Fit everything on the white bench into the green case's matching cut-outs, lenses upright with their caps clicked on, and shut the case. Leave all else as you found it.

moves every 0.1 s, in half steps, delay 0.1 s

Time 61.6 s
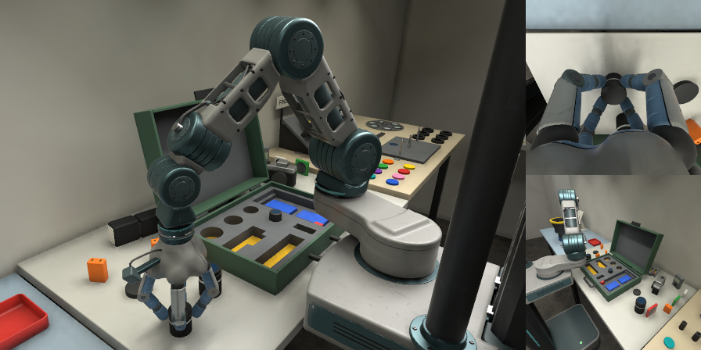C522 R467626398500600500485500599038t500471657i529500657m500528657r473500658e511510425

R500486500t500508497
R501470503
R505456515
R509448530i486500495m500486494r514500494
R516440550500502500500t500510496i484500494m500484493r516500493
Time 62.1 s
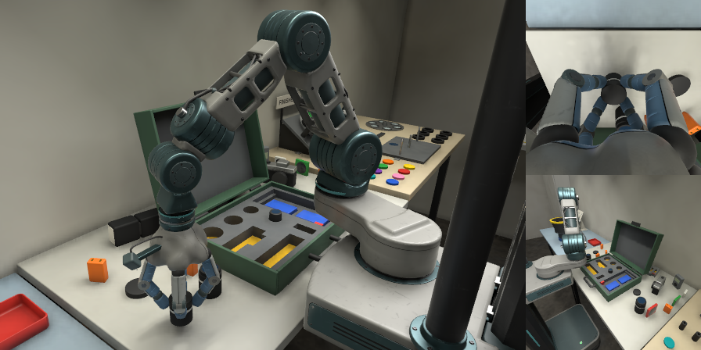C522 R467619401500600500485500599037t500472657i529500657m500528657r473500658e514508427

R521438568t500511496i482500493m500482492r517500492
R525446584501502498500i481500492r518500492
R528456594501502498500
R530470599501502498500
R532482605501504498500
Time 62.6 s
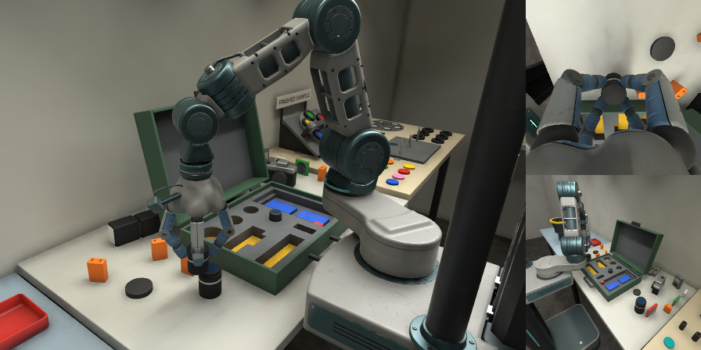C522 R473605421500600500487500599037t500472657i529500657m500528657r473500657e529501440

R531494606
R531502606
R534508605501504498500
R534510605
R531512606500504500500
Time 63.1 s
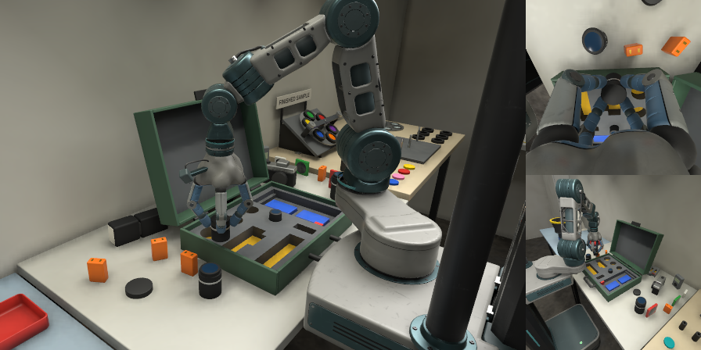C522 R482605450501600500490500599037t500472657i529500657m500528657r473500657e540499451

R531512606
R532510605
R532508605502502501500
R531504606503504499500
R534500605e513512536
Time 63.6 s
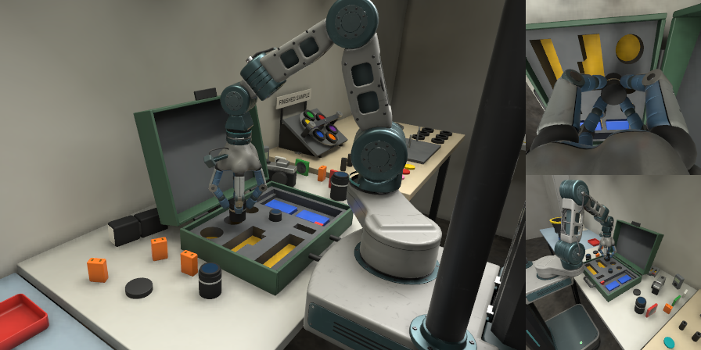C522 R491608481501600500492500600037t500472657i529500657m500528657r473500657e545500461

R530498598500504500500e515514537
R527498585
R518510564
R512524544
R506528522
